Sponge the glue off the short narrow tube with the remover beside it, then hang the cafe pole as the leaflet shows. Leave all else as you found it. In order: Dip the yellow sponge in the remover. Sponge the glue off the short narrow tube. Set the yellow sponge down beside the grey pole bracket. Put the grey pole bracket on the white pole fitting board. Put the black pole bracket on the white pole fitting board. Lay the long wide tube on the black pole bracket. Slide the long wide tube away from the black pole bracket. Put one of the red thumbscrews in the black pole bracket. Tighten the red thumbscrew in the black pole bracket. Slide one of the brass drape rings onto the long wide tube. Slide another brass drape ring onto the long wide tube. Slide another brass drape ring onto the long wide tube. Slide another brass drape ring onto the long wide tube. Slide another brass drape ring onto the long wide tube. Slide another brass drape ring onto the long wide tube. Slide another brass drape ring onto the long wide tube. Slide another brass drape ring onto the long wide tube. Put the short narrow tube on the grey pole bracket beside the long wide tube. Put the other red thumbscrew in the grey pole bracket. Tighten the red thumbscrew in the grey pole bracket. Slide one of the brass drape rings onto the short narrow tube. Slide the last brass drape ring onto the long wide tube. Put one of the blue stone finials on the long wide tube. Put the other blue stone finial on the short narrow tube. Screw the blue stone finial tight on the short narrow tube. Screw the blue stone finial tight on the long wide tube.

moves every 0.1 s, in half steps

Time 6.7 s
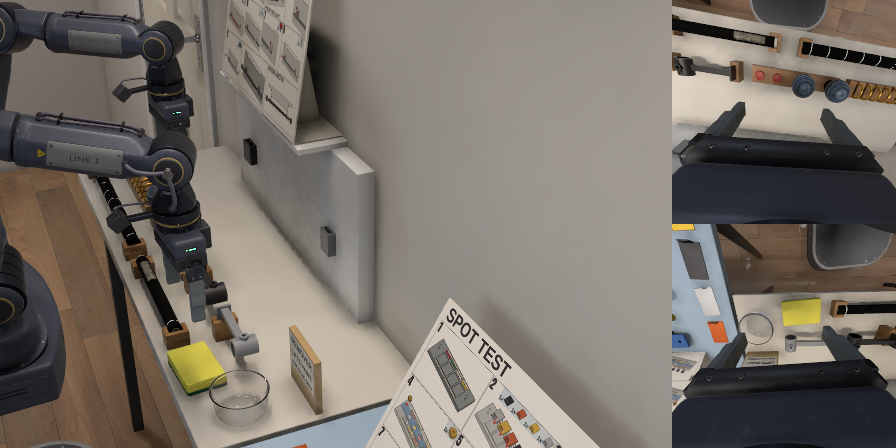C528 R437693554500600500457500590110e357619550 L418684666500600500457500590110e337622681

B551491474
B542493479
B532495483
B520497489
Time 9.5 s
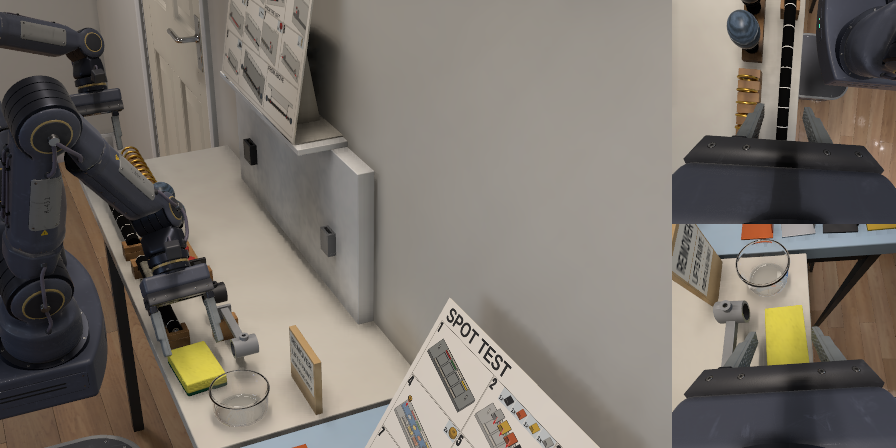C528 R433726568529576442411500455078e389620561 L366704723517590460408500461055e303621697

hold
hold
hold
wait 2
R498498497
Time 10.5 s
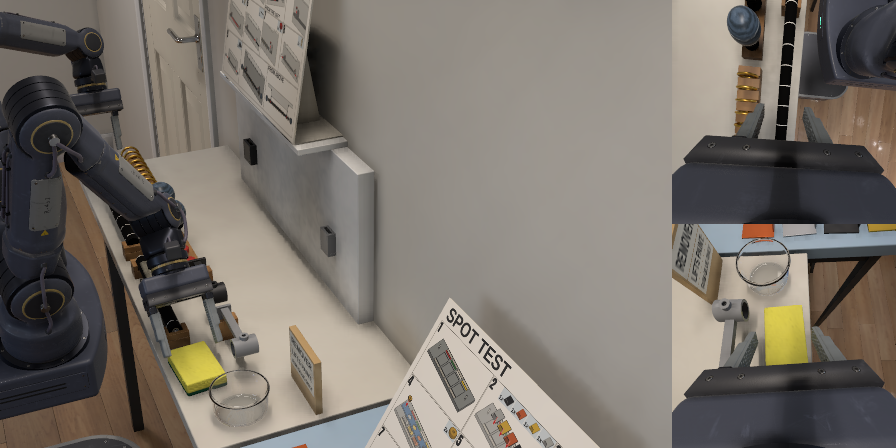C528 R433726568529576442411500455078e389620561 L366704723516591461408500461055e303621697

R506522482500498500500
R511532476
R512534474
R510532475
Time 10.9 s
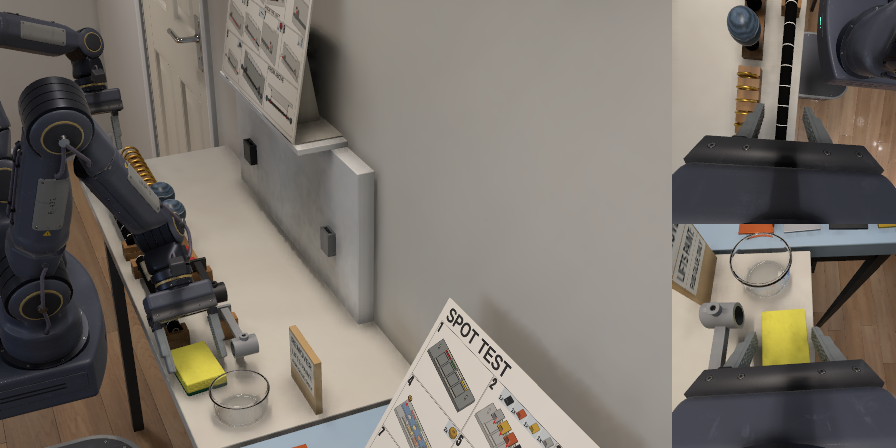C528 R435732563529576443411499454078e394621563 L366704723516591461408500461055e303621697

R509524480502500499464
R505514490
R500504496
hold
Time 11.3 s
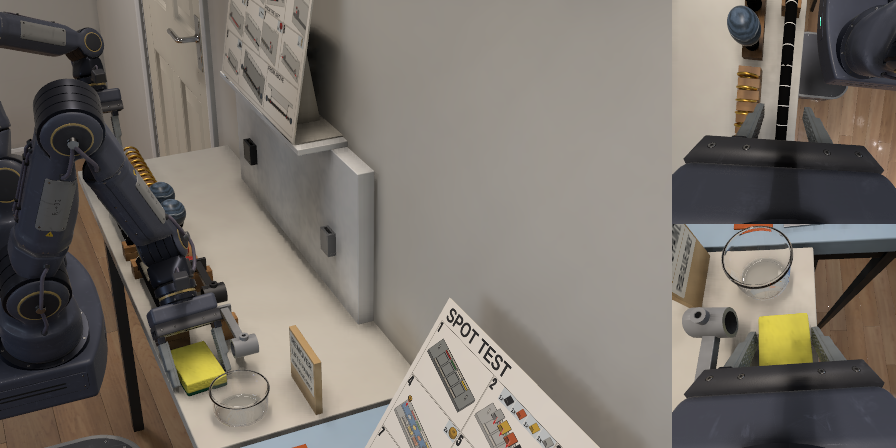C528 R436736561529577443411500454071e397622564 L366704723516591461408500461055e303621697

hold
hold
hold
hold
R500496500
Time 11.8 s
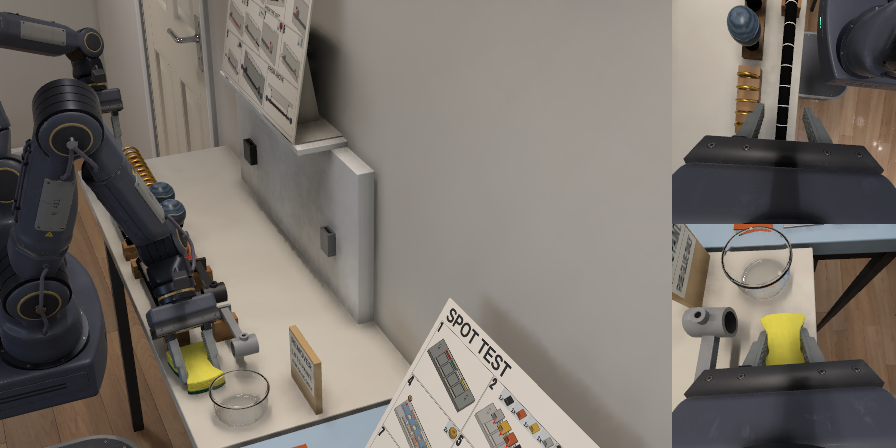C528 R436736561530577443411500454043e397622564 L366704723516591461408500461055e303621697

R500482500
R499464498
R501440494508500505500
R507426489518502510500
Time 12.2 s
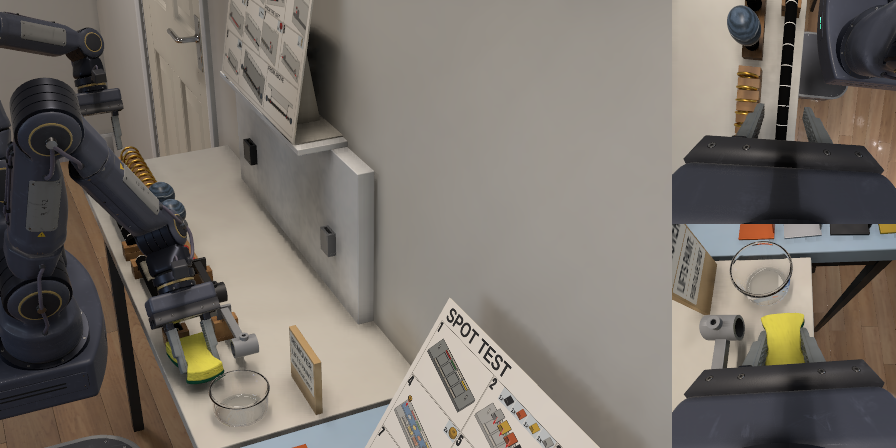C528 R437728560529578444411500454043e388620559 L366704724516591461408500461055e303621697

R515438479537504517500
R523462472554504526500
R530476469563502529500
R533480470566502530500
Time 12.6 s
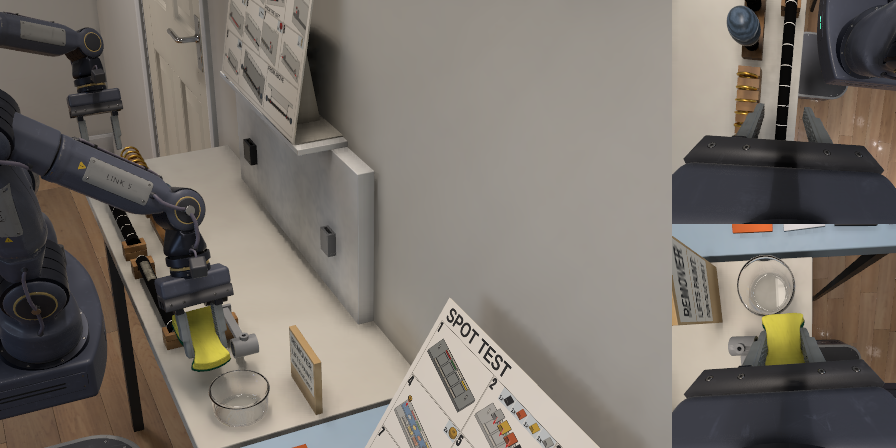C528 R441718555512596475410500457043e371619552 L366704723516591461408500461055e303621697

R532484468569504532500
R532488468572504533500
R535492469574502532500
R535494473567502529500
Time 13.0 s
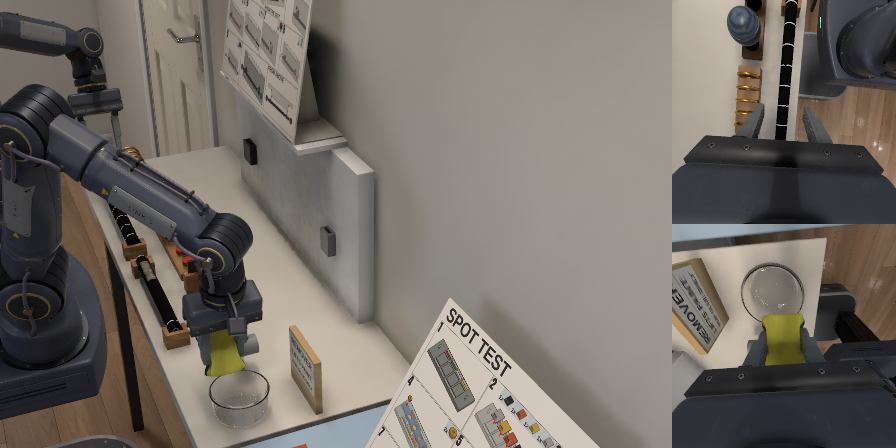C528 R448716548488595527408500460043e391622556 L366704723516591461408500461055e303621697

R527496479553502521500
R517498485536502513500
R504498495519500507500
R500498500
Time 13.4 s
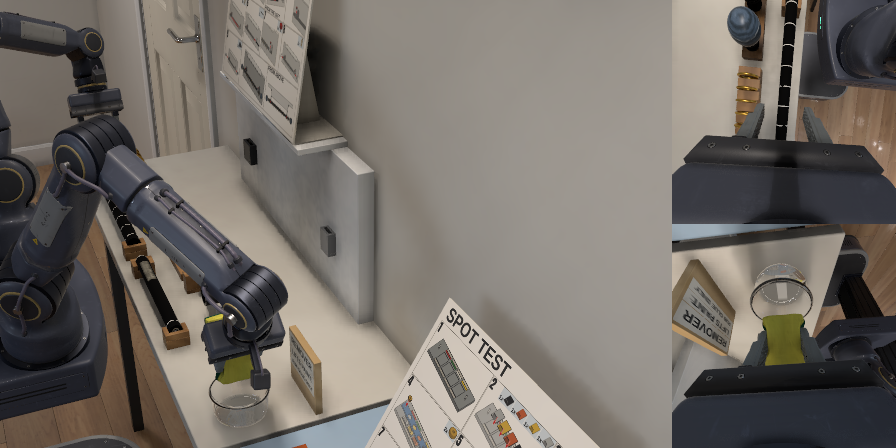C528 R453715544478582553408500461043e408631553 L366704723516591461408500461055e303621697

hold
hold
hold
hold
R497498502
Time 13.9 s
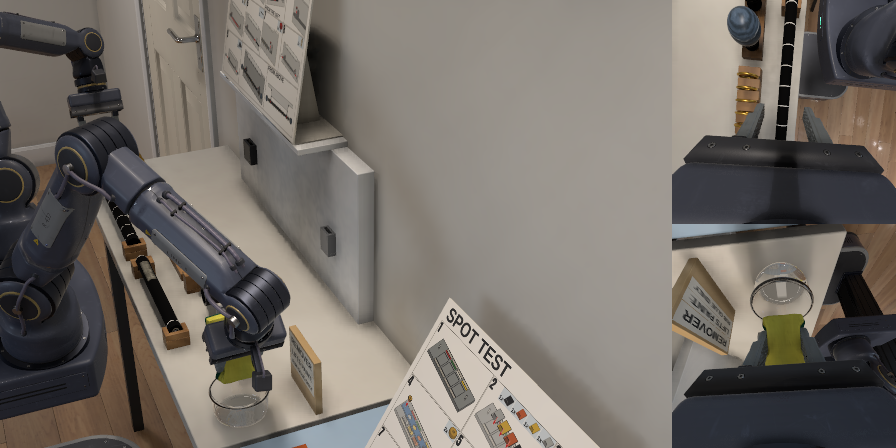C528 R453715544477582553408500461043e409631553 L366704723516591461408500461055e303621697

hold
hold
R498498501
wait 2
R497510499
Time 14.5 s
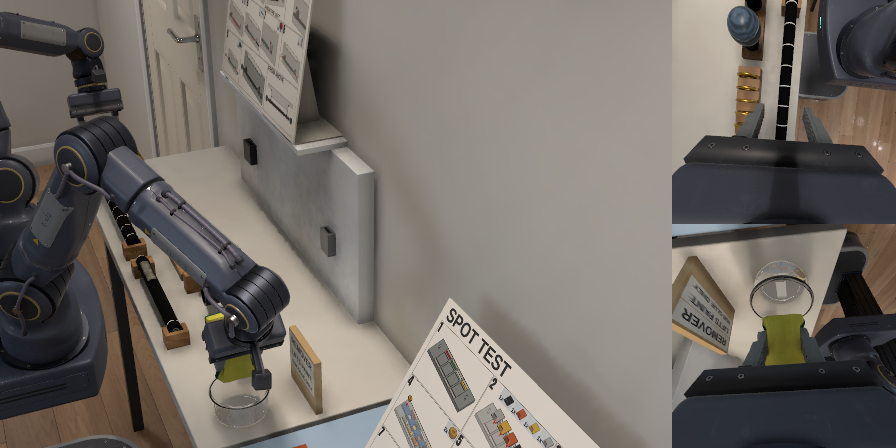C528 R453715545477582553408500461043e408631553 L366704723516591461408500461055e303621697

R497524499
R499542498
R499554498
R498550497
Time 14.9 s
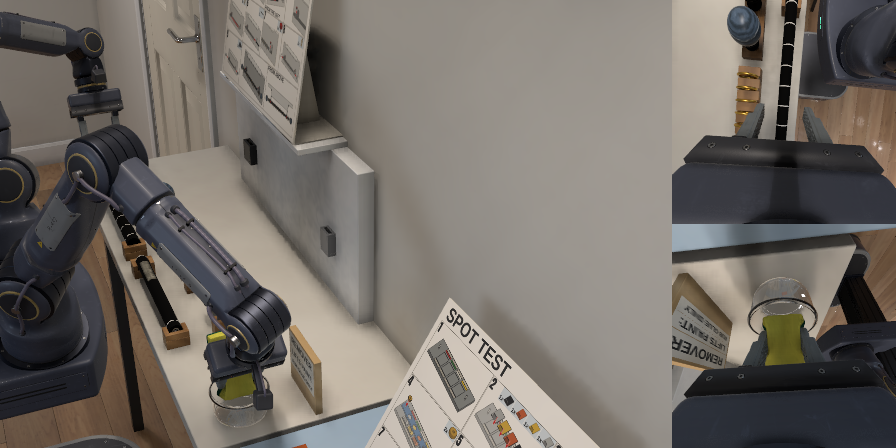C528 R453725544477582553408500461043e412634552 L366704723516591461408500461055e303621697

R498538497
R498526501
R498520501499502498500
R497510499
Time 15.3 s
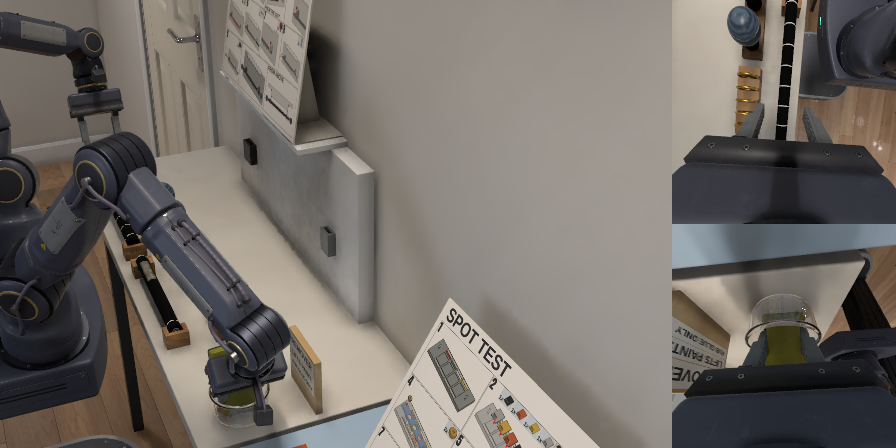C528 R452730544478582553408500462043e415636551 L366704723516591461408500461055e303621697

hold
hold
R500498500
R500484500
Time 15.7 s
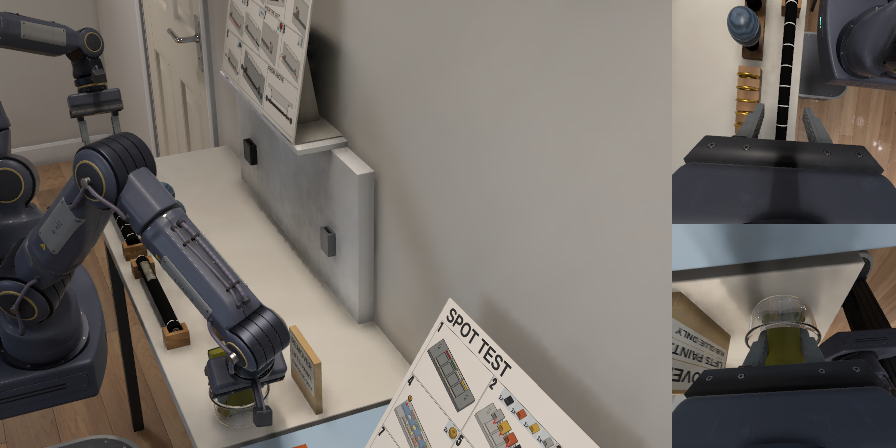C528 R453730544478582553408500462043e415636551 L366704723516591461408500461055e303621697

R498466501
R498440501
R495420503
R482426521503500501500
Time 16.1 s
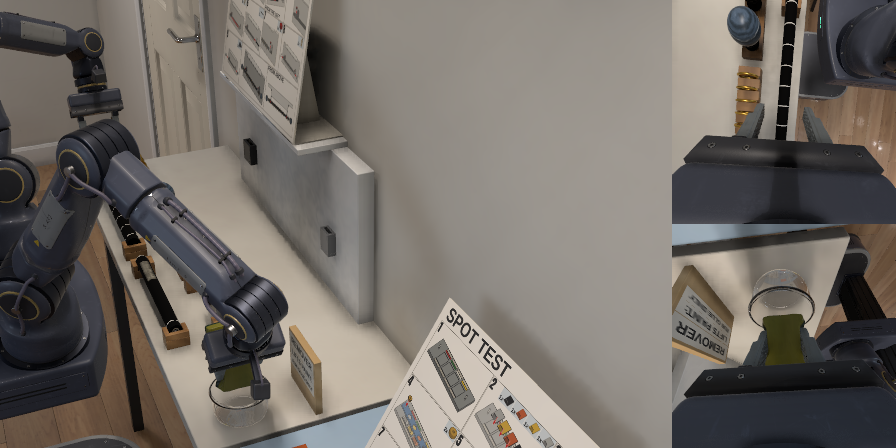C528 R452717545478582553408500462043e409632552 L366704723516591461408500461055e303621697

R465442543
R446462572504498502500
R429474594507498503500
R420480606508500505500
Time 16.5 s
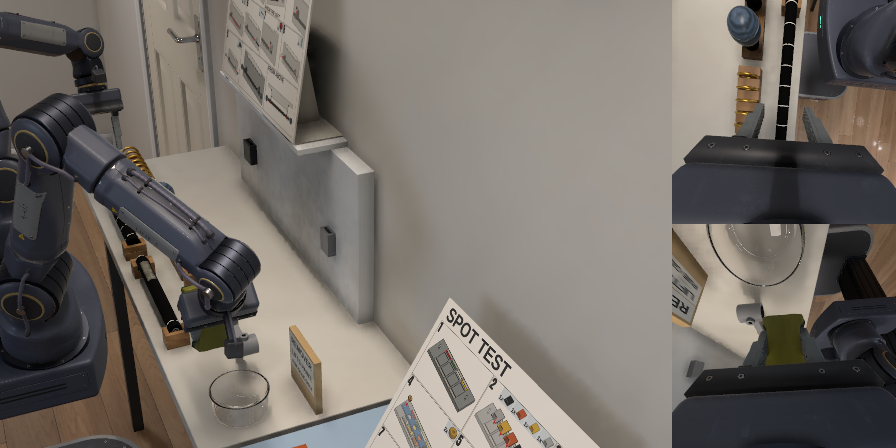C528 R440710562477580556408500461043e394623554 L366704723516591461408500461055e303621697

R418482610507500503500
R424486609507500503500
R428490611507500503500
R433496619
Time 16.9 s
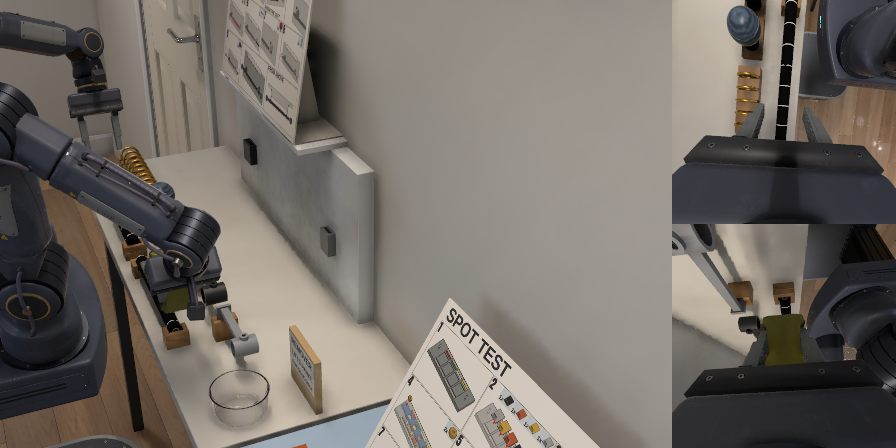C528 R424707586475577559408500461043e375619554 L366704723516591461408500461055e303621697

R440502622
R447506620
R449508622
R449510622
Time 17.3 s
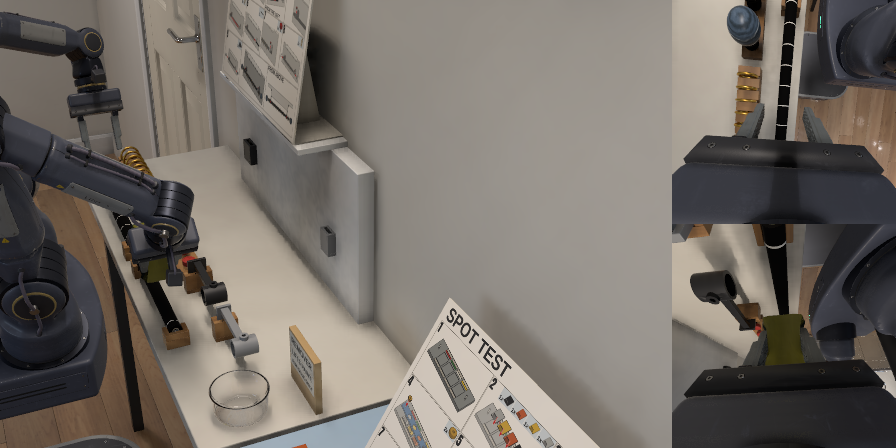C528 R412709612475577559408500461043e368619552 L366704723516591461408500461055e303621697

R450510621
R453508614
R455508606
R468504577
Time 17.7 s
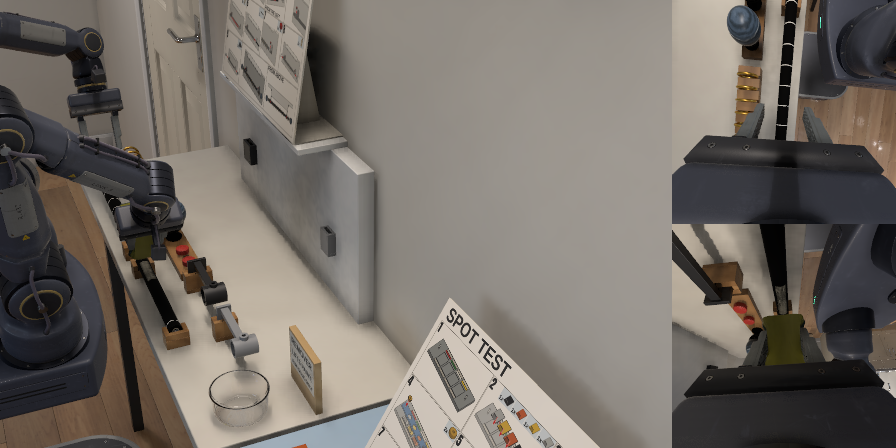C528 R402711635475577558408500461043e374619553 L366704723516591461408500461055e303621697

R482502547
R491500524
hold
hold
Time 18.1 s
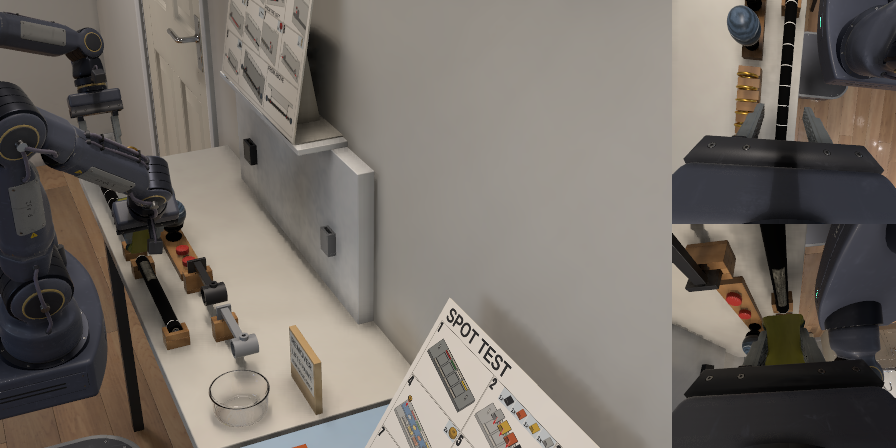C528 R400711639475577559408500461043e378619554 L366704723516591461408500461055e303621697

hold
hold
hold
R502500499
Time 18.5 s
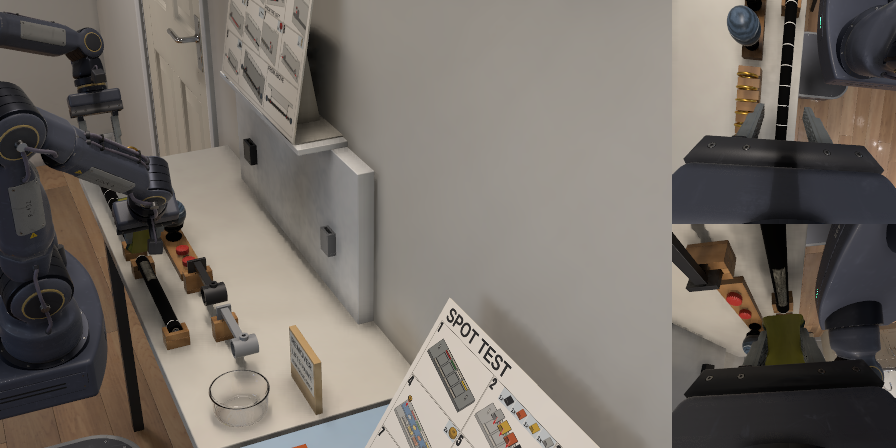C528 R400711639475577559408500461043e378619554 L366704723516591461408500461055e303621697

R503500498
hold
hold
hold
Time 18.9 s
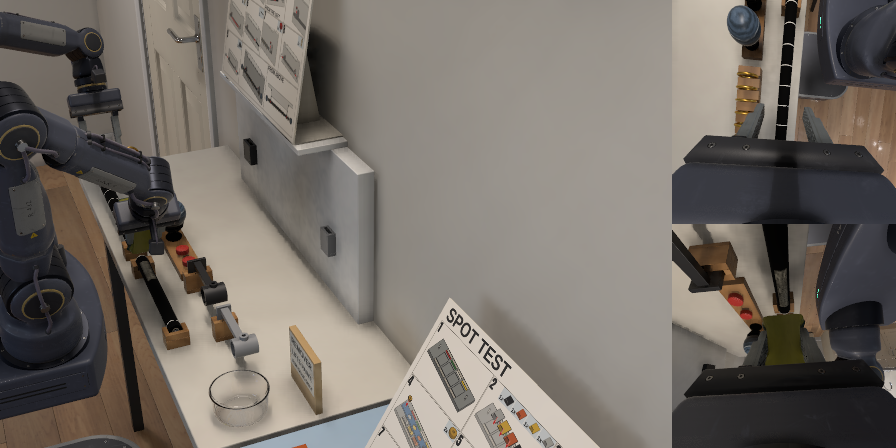C528 R401712639475577559408500461043e378619555 L366704723516591461408500461055e303621697

R499514494
R499530491
R500540488
R501538490
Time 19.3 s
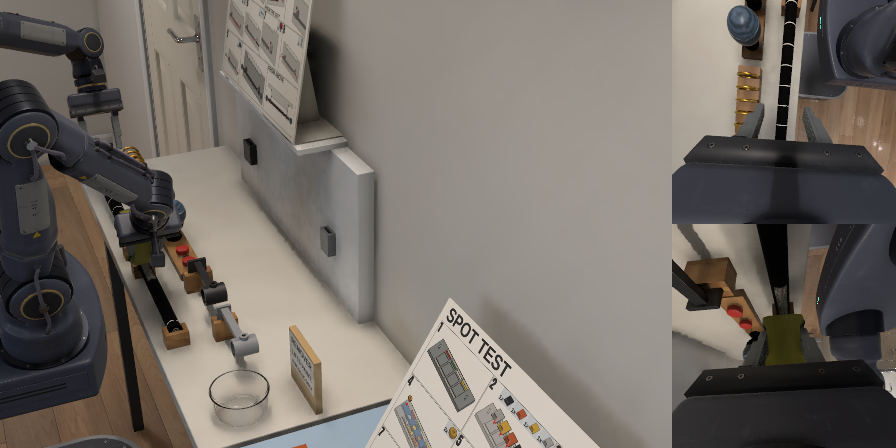C528 R401718638475577559408500461043e382619556 L366704723516591461408500461055e303621697

R501530490
R503522486
R508512479
R511504472
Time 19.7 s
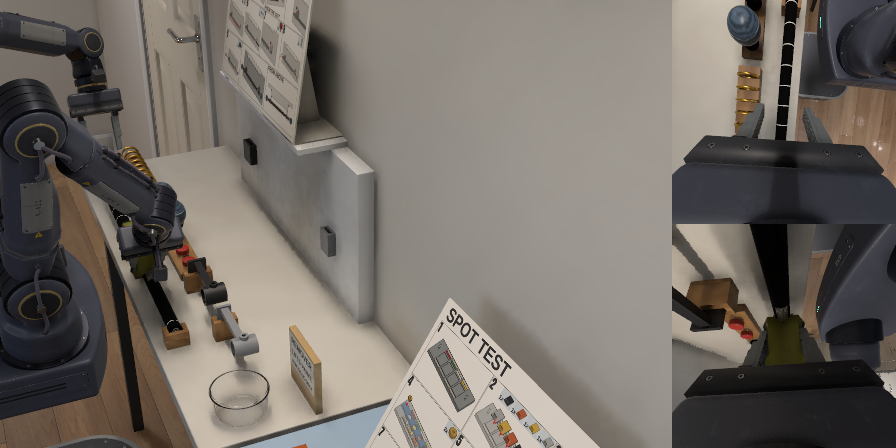C528 R402722634475577559408500461043e385619558 L366704724516591461408500461055e303621697

R511500469
R509500473
R506500482
hold
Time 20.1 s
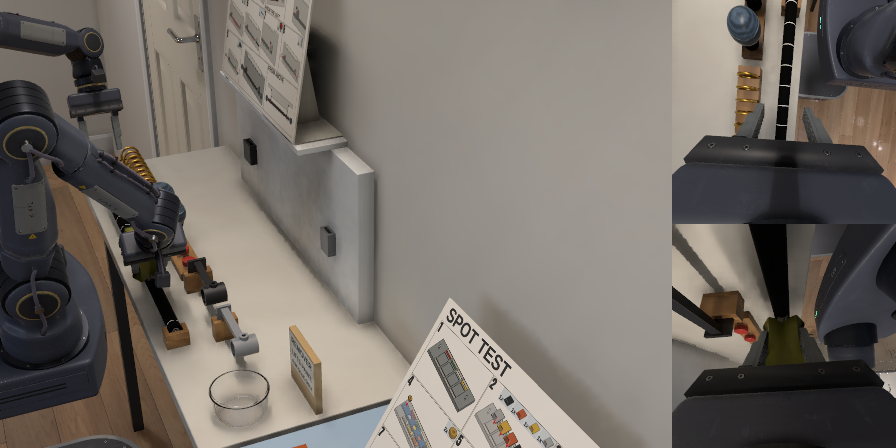C528 R404722630475577559408500461043e383619556 L366704723516591461408500461055e303621697

hold
hold
R497500507
R493500519
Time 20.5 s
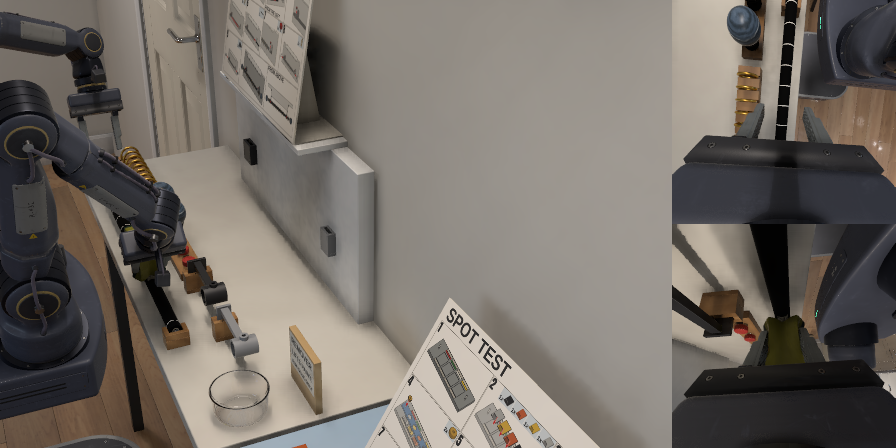C528 R404722631475577559408500461043e383619556 L366704723516591461408500461055e303621697

R484500538
R476500553
R479500549
R485500533
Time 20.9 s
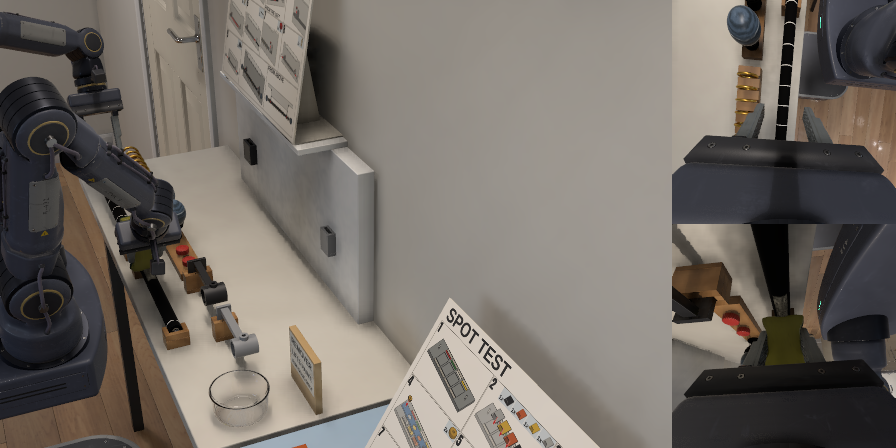C528 R400722641475577559408500461043e387620560 L366704724516591461408500461055e303621697

R500500496
R513500461
R522500441
R525500437
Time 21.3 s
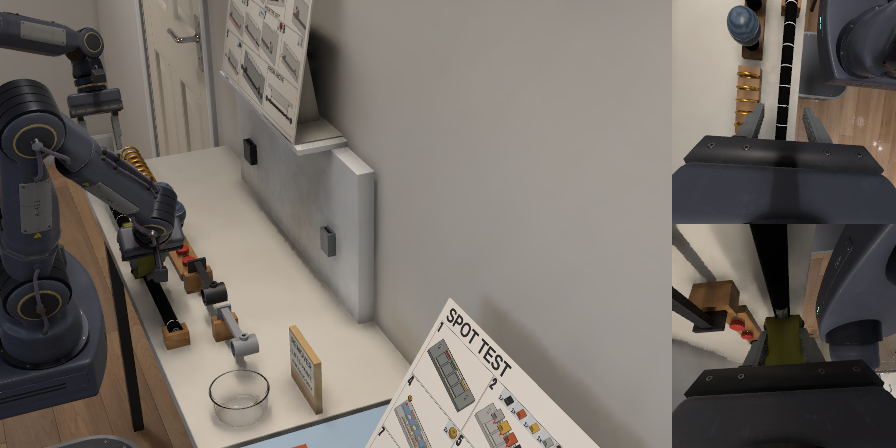C528 R403722632475576559408500461043e385619557 L366704723516591461408500461055e303621697

R520500450
R511500469
R498500504
R486500535
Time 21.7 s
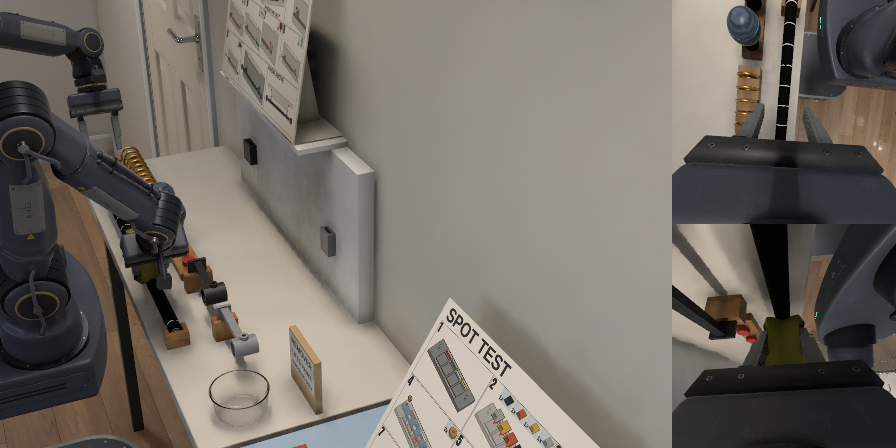C528 R405722629475577559408500461043e382619556 L366704723516591461408500461055e303621697

R476500555
R473500562
R477500550
R486500530
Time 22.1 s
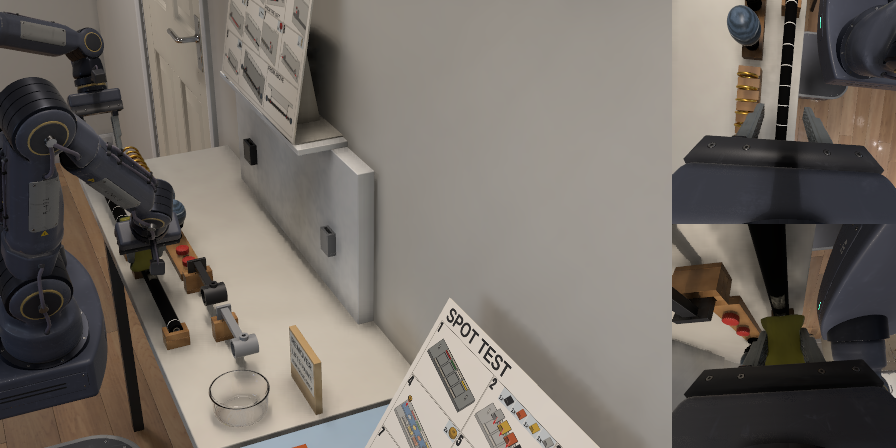C528 R400722640475577559408500461043e387620559 L366704724516591461408500461055e303621697

R501500497
R513500464
R522500441
R525500437
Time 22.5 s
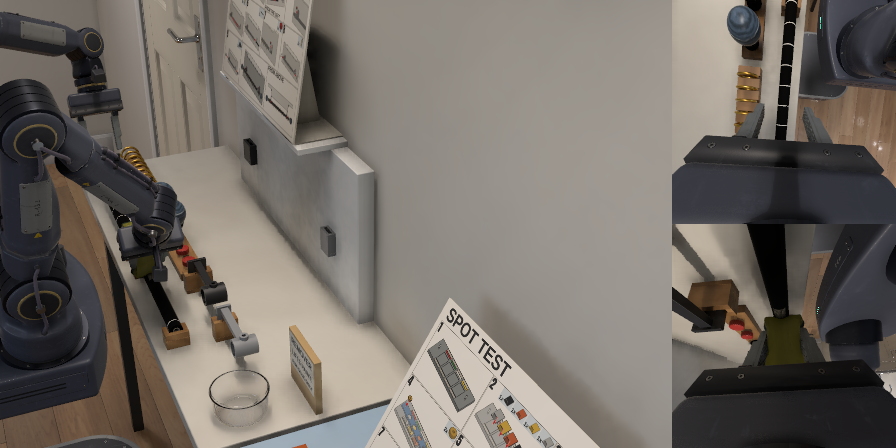C528 R403722633475577559408500461043e385620557 L366704723516591461408500461055e303621697

R520500450
R511500469
R507500484
hold
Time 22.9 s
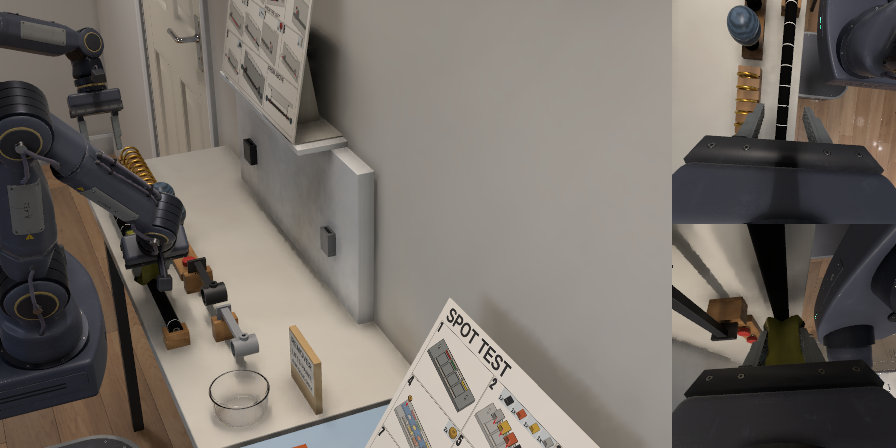C528 R405722627475576559408500461043e382619556 L366704723516591461408500461055e303621697

hold
hold
R491500520
R481500542
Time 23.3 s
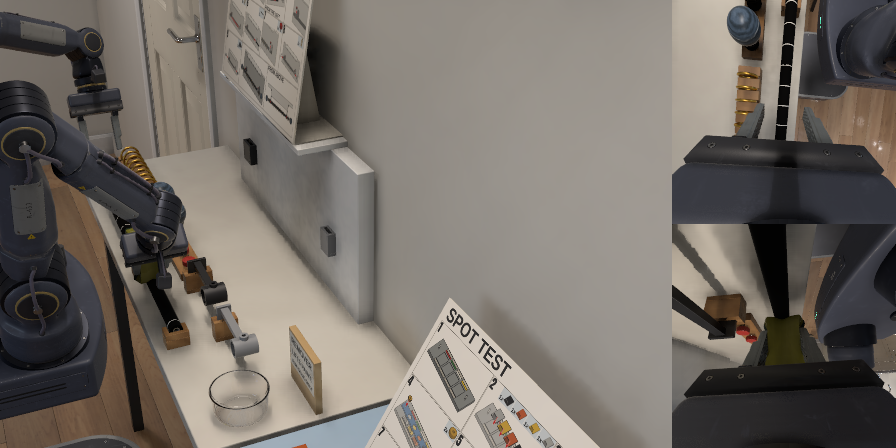C528 R404722630475577559408500461043e382619556 L366704723516591461408500461055e303621697

R476500555
R473500559
R479500549
R486500530
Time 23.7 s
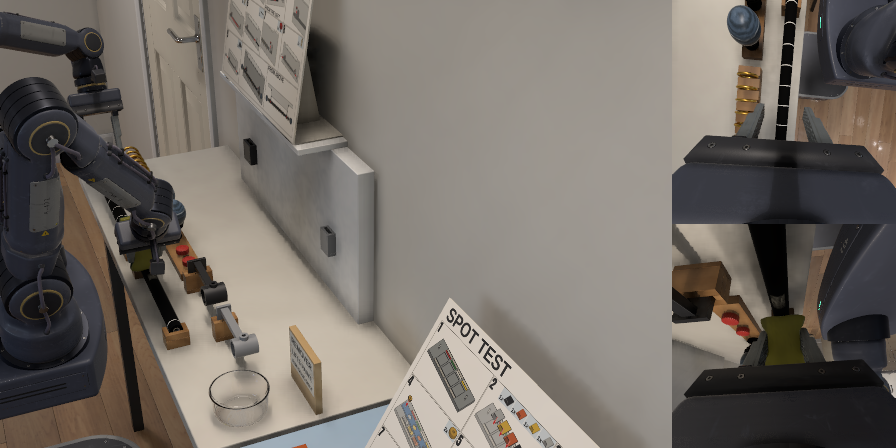C528 R400722641475577559408500461043e388620560 L366704723516591461408500461055e303621697

R501500497
R513500464
R522500441
R525500437
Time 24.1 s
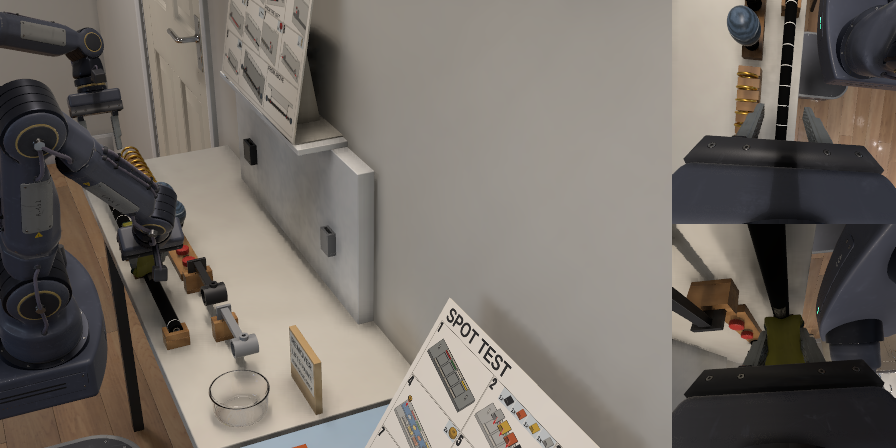C528 R403722633475577559408500461043e385620558 L366704723516591461408500461055e303621697

R521500447
R513500468
R498500501
R484500536
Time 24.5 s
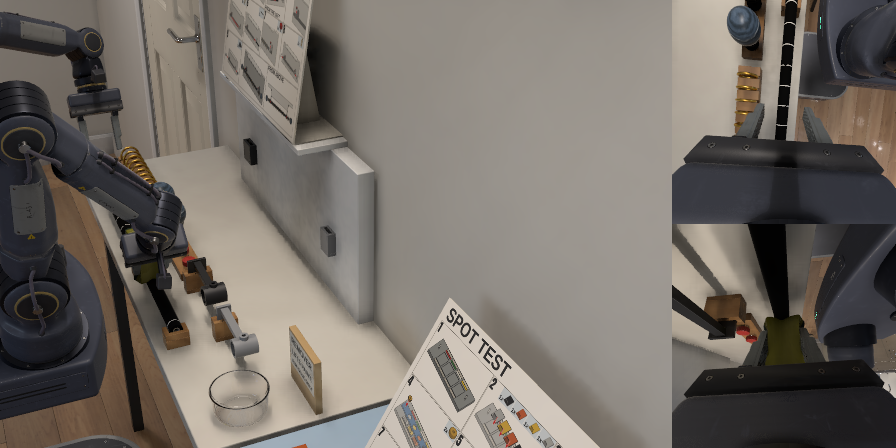C528 R404722630475577559408500461043e382619556 L366704723516591461408500461055e303621697

R476500555
R474500561
R476500553
R485500533
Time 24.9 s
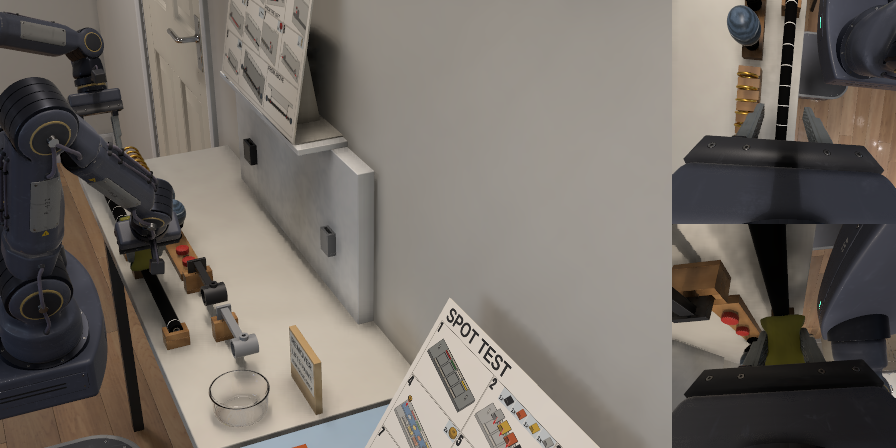C528 R400722641475577559408500461043e388620560 L366704724516591461408500461055e303621697

R501500494
R514500463
R521500442
R524500436
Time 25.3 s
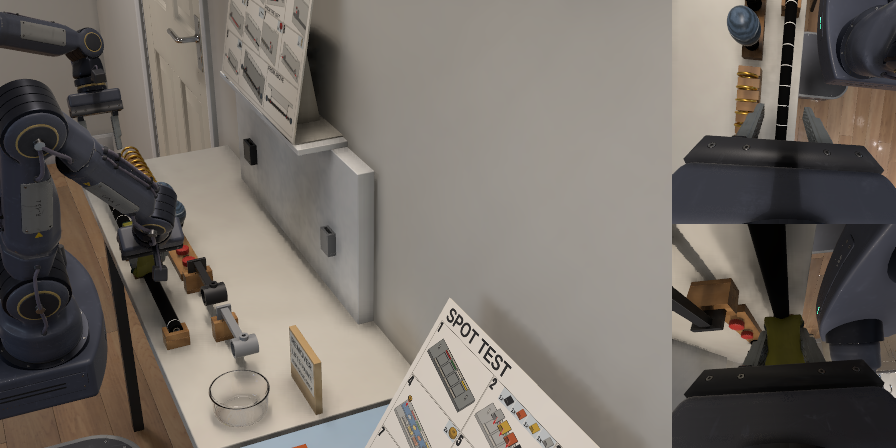C528 R403722633475577559408500461043e385620558 L366704723516591461408500461055e303621697

R521500447
R513500468
R498500504
R484500536
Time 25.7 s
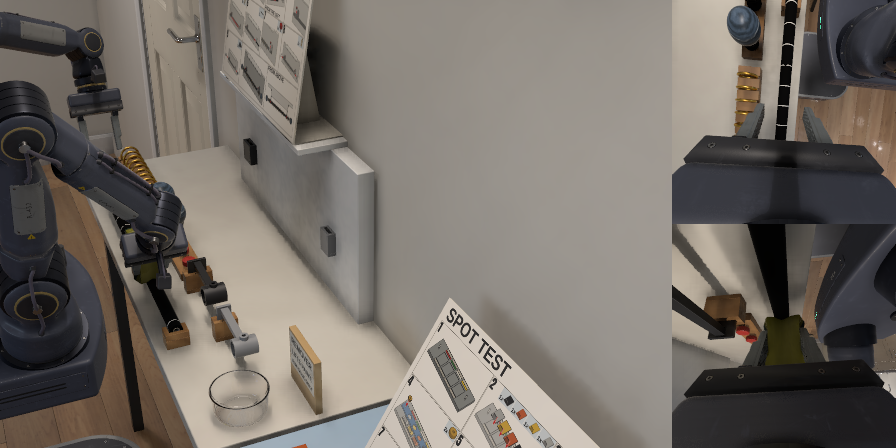C528 R405722629475576560408500461043e382619556 L366704723516591461408500461055e303621697

R476500555
R473500559
R477500550
R487500532
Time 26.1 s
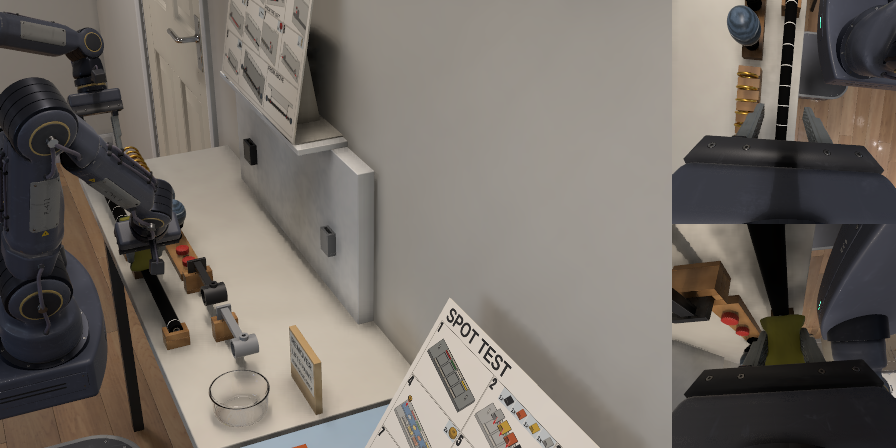C528 R400722641475577559408500461043e388620559 L366704723516591461408500461055e303621697

R501500497
R513500464
R522500441
R526500436
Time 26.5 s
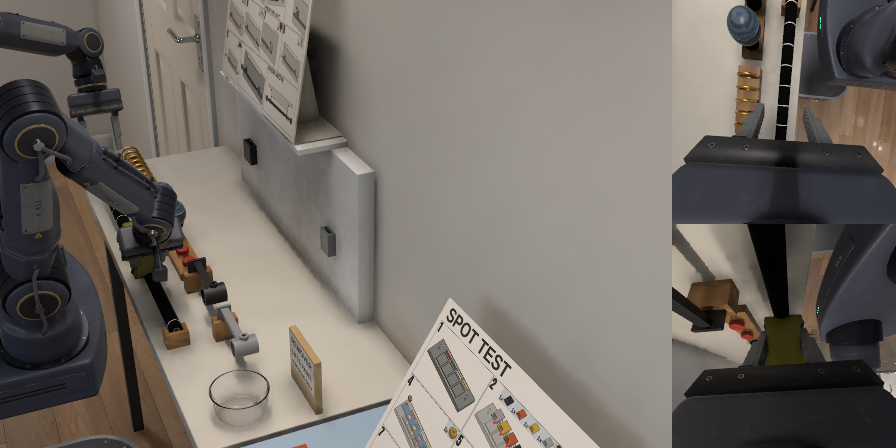C528 R403722633475577559408500461043e385620557 L366704723516591461408500461055e303621697

R519500451
R511498469
R504486491
R496474509
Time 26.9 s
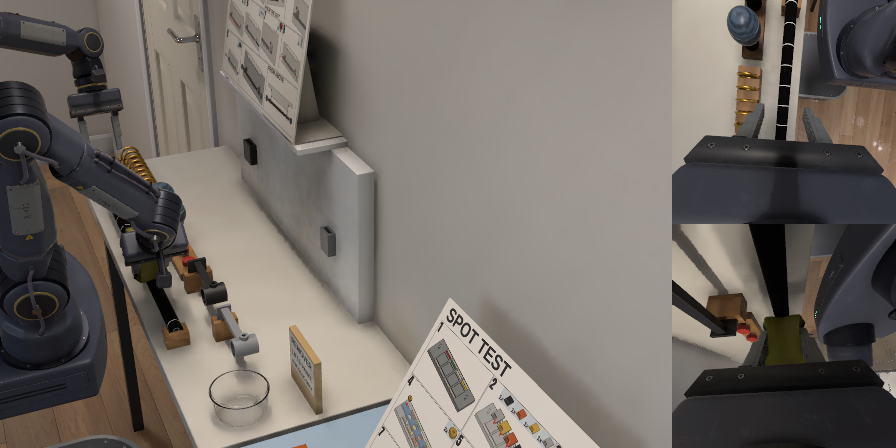C528 R405720628475577559408500461043e381619555 L366704723516591461408500461055e303621697

R485464533
R476460553
R476466553
R484474538
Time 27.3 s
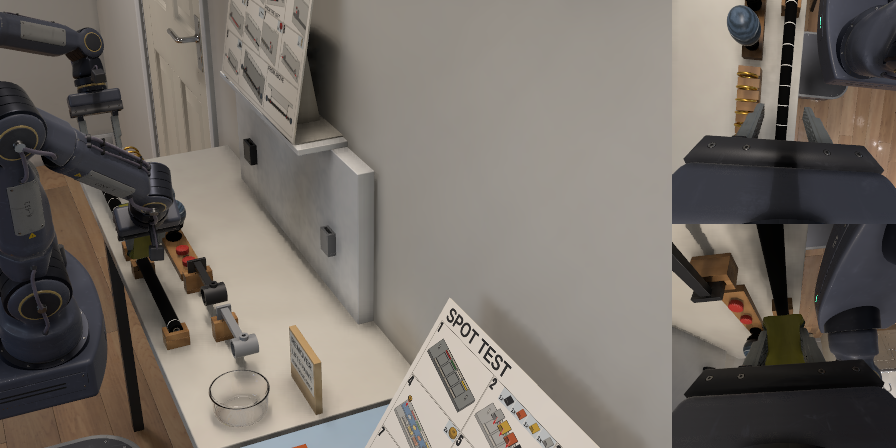C528 R401713637475577559408500461043e378619554 L366704723516591461408500461055e303621697

R491486520
hold
hold
hold
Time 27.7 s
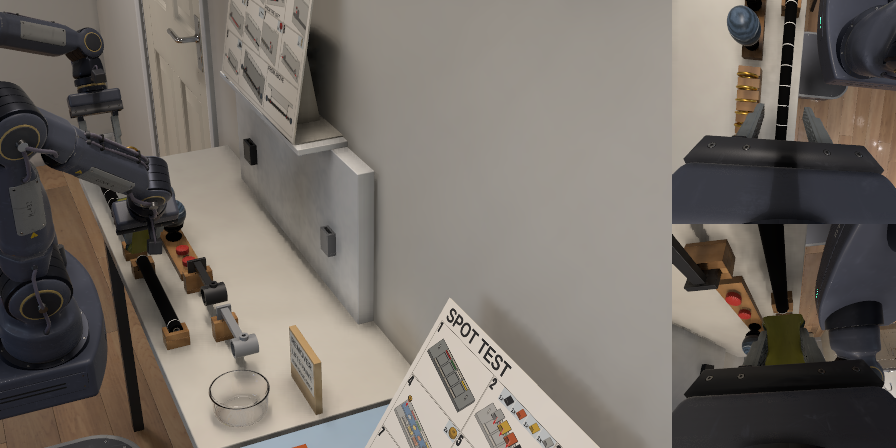C528 R400712640475577559408500461043e378619554 L366704723516591461408500461055e303621697

R507500484495500496500
R514502465486500492500
R526504436471498487500
R542506408458498481500
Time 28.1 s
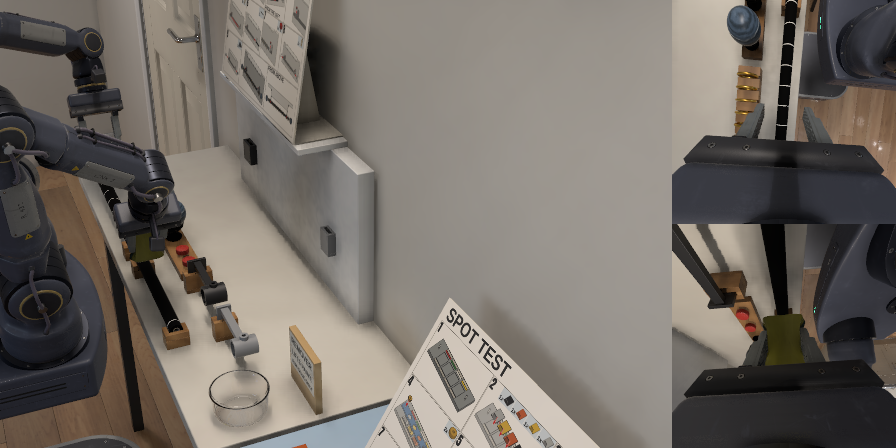C528 R404712630480586547408501460043e374619553 L366704723516591461408500461055e303621697

R551508386447498476500
R558508370440498472500
R564508364436496469500
R566508360436496469500
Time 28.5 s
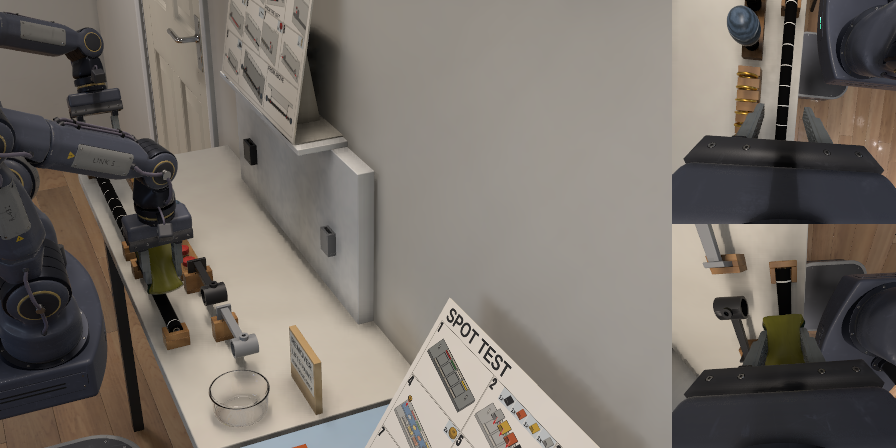C528 R417714603499600506409502458043e368620550 L366704723516591461408500461055e303621697

R562516365437496471500
R561524363437498471500
R560532369437498471500
R555536376441496473500
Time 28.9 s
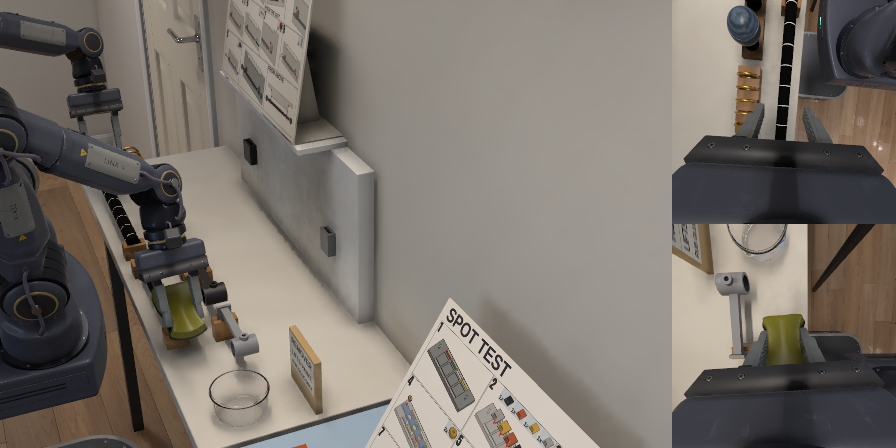C528 R430720575519591463410501456043e372619553 L366704723516591461408500461055e303621697

R545534399450496477500
R536534418461498482500
R521540454476498489500
R509550480490498495500
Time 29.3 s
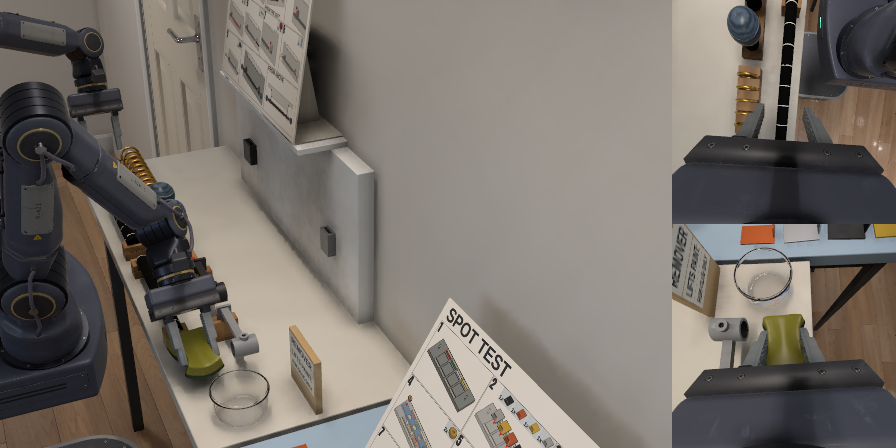C528 R436728561529577444411500454043e387620557 L366704723516591461408500461055e303621697

R500548496
R497538499499500498535
R497520499
Re508500509
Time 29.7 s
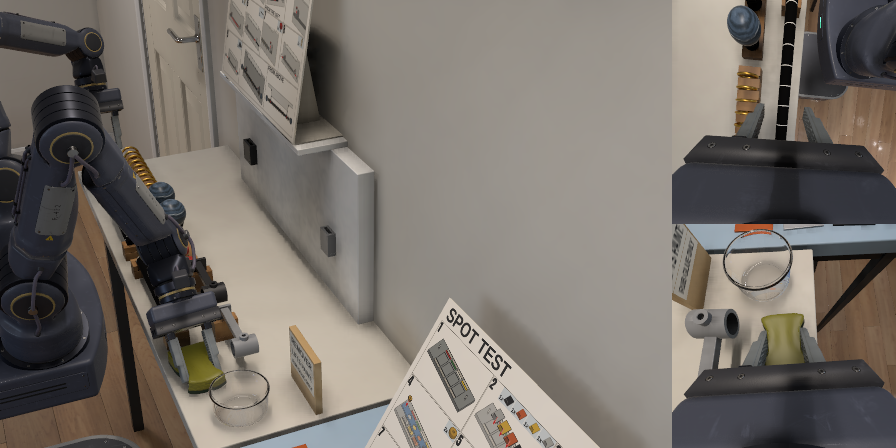C528 R437735561530576443411500454043e398623560 L366704723516591461408500461055e303621697

hold
hold
hold
hold
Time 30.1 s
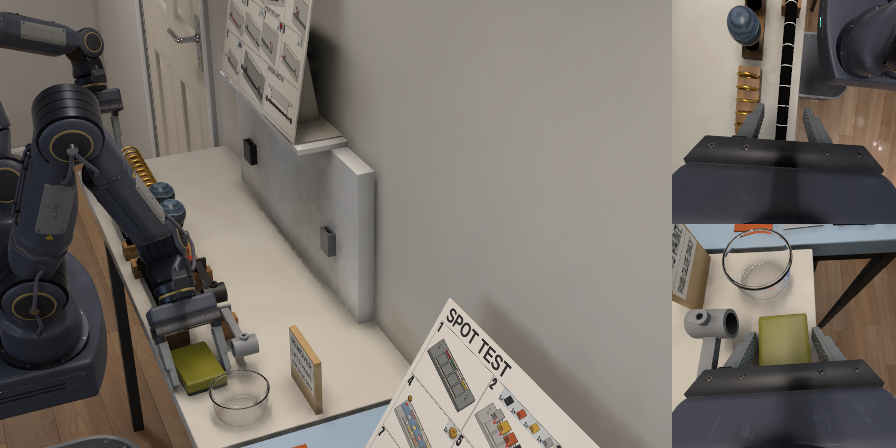C528 R436735561530577443411500454078e398623561 L366704723516591461408500461055e303621697

hold
hold
hold
R495488508
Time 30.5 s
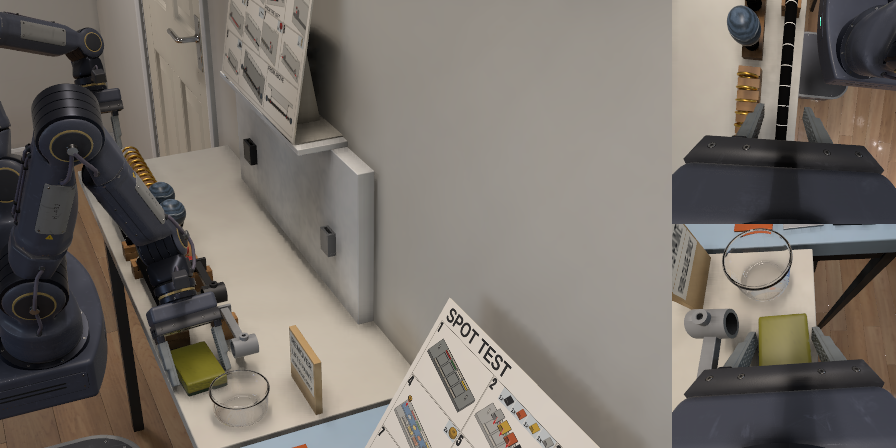C528 R436735561530577443411500454078e398623561 L366704723516591461408500461055e303621697

R490474518
R482456532503500501500
R479444542508500505462
R492454536521502511500
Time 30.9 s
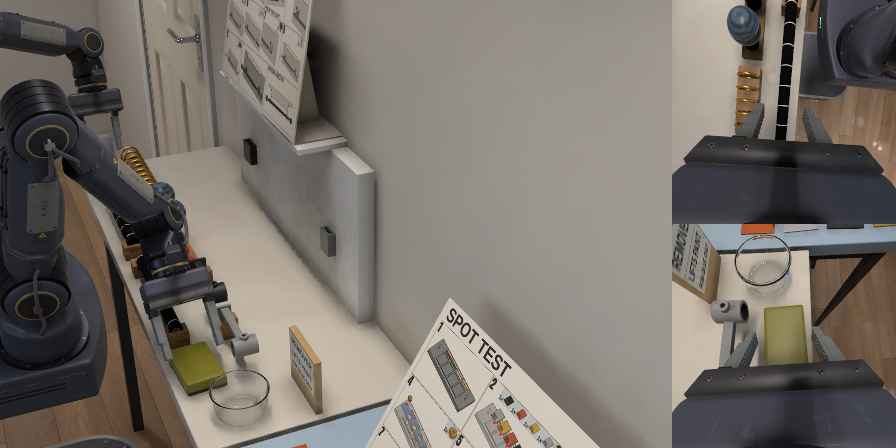C528 R433727567529578445411501454078e389620559 L366704723516591461408500461055e303621697

R507468526538502519500
R521484518555502527500
R530490514566504530500
R535490514568504530500
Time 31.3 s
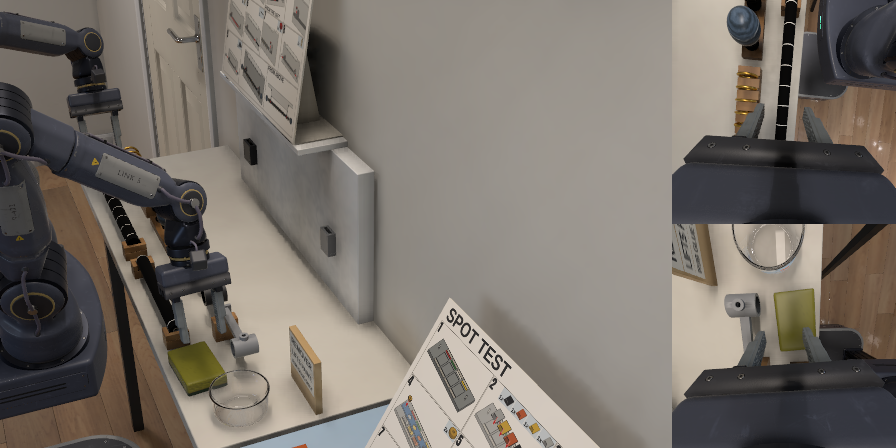C528 R438722572509598483409501458045e376619554 L366704723516591461408500461055e303621697

R536486516569502532500
R536484516572502533500
R537482514571504531500
R535480514567504529500
